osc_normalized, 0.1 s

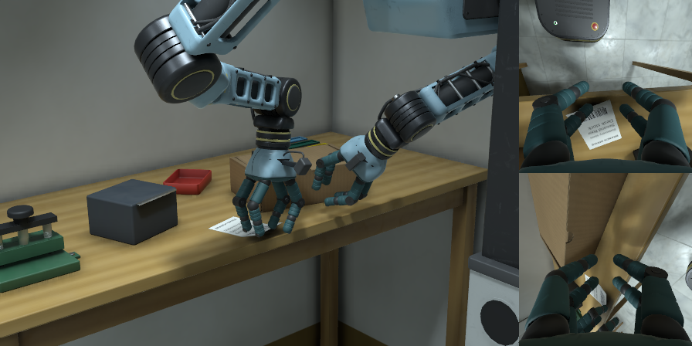R 391 -61 852, 67 23 -70, -67 -23 -71, 20, tips 19 -18 131, 19 18 131, -19 18 131, -19 -18 131. L 361 107 831, -7 16 -98, -3 99 16, 44, tips 18 30 131, 19 -30 131, -19 -26 131, -19 29 131. Base. Camera -599 816 1274, 78 -56 -28, -59 -81 -2

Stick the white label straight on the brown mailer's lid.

[0.005, 0.003, -0.002, 0.000, 0.000, 0.000, 0.65, 0.000, 0.000, 0.000, 0.000, 0.000, 0.000, 0.000, 0.000, 0.000, 0.000, 0.000, 0.000, 0.006, 0.002, -0.010, 0.000, 0.000, 0.000, 0.21, 0.000, 0.000, 0.000, 0.000, 0.000, 0.000, 0.000, 0.000, 0.000, 0.000, 0.000, 0.000, 0.000, 0.000, 0.000]
